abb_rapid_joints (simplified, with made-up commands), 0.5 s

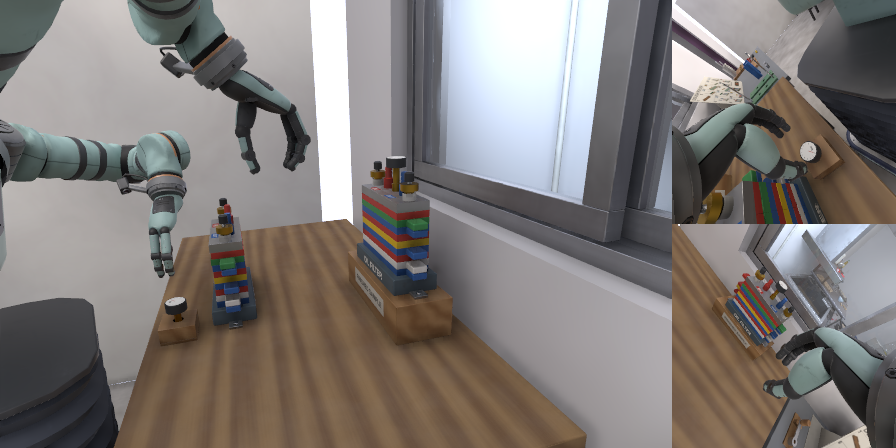R joints 125 82 -86 133 115 -98 116, 428 -183 1112, 1 0 -100, 99 -12 1, 33, tips 13 16 105, 20 62 105, 6 62 106. L joints 68 53 -56 132 -111 76 142, 311 38 932, 0 1 -100, 26 97 1, 48, tips 13 -9 104, 20 -69 105, 5 -70 105. Torso joints 215. Base. Camera 221 -668 1180, 50 82 -28, 84 -53 -5
T_ROB_R: MoveAbsJ [125.0,82.2,-85.8,133.5,114.6,-97.8,116.0], v10, fine, tool0;
T_ROB_R: g_MoveTo 32.9;
T_ROB_R: Set_thumb [13.1,16.4,104.7];
T_ROB_R: Set_index [20.2,61.6,105.1];
T_ROB_R: Set_middle [5.7,62.2,105.6];
T_ROB_L: MoveAbsJ [68.2,53.0,-56.1,132.3,-110.5,76.1,141.6], v10, fine, tool0;
T_ROB_L: g_MoveTo 48.0;
T_ROB_L: Set_thumb [12.8,-8.9,104.2];
T_ROB_L: Set_index [20.4,-69.3,105.5];
T_ROB_L: Set_middle [5.0,-69.9,105.5];
Set_torso [215.2];
Set_base [0.0,0.0,0.0];

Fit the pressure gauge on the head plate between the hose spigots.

T_ROB_R: MoveAbsJ [125.1,82.0,-85.8,133.5,114.7,-97.9,116.2], v10, fine, tool0;
T_ROB_R: g_MoveTo 32.6;
T_ROB_R: Set_thumb [13.1,16.7,104.7];
T_ROB_R: Set_index [20.2,61.7,105.0];
T_ROB_R: Set_middle [5.7,62.2,105.7];
T_ROB_L: MoveAbsJ [66.9,49.3,-59.7,130.0,-113.7,74.4,140.2], v60, fine, tool0;
T_ROB_L: g_MoveTo 48.3;
T_ROB_L: Set_thumb [12.8,-8.7,104.2];
T_ROB_L: Set_index [20.4,-69.5,105.5];
T_ROB_L: Set_middle [5.0,-70.0,105.5];
